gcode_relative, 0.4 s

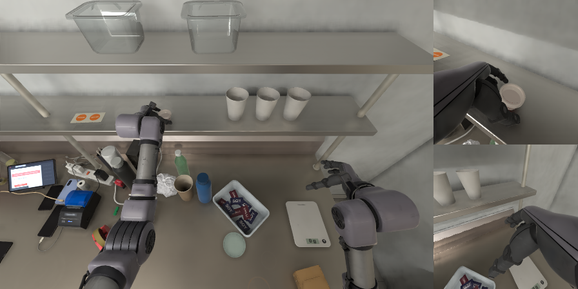R 518 -332 457, 41 41 -82, 71 -71 0, 96, tips 15 -12 123, 26 105 124, 5 106 125, -16 106 122, -40 102 103. L 797 229 457, 50 -51 -71, -71 -70 0, 51, tips 15 -2 124, 25 -92 126, 5 -43 74, -11 -40 67, -27 -37 60. Base. Head 0 52. Camera 236 0 975, 62 0 -78, 0 -100 0

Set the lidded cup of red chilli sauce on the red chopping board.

T2 G91 G1 X0.3 Y0.0 Z-5.7
